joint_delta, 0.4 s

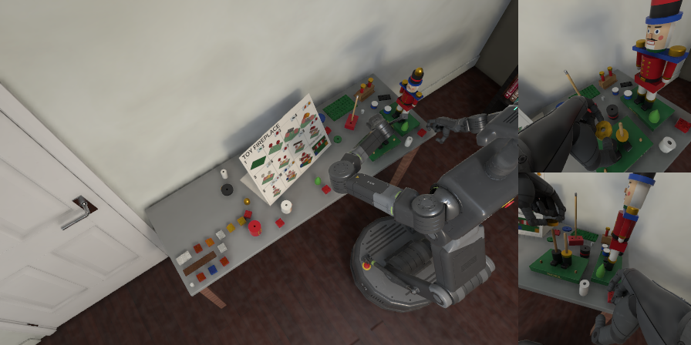R joints 2 78 -49 122 7 -29 96, 323 -283 107, 5 38 -92, 99 -13 0, 29, tips 16 16 107, 16 77 108, 6 43 74, -10 40 66, -21 39 60. L joints 66 17 -93 91 38 -48 84, 465 -98 163, -13 -39 -91, -97 24 4, 18, tips 17 -24 106, 17 -68 108, 7 -44 66, -10 -41 59, -22 -41 53. Torso joints 383. Base. Camera -108 810 1684, 42 -19 -89, -55 -83 -8

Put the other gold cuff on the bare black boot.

R500500500500500500500501t500500500i500499500m500500500r500500500l500500500 L479503501500455514516497t500499499i500504499m500500500r500500501l500500500 B500500500
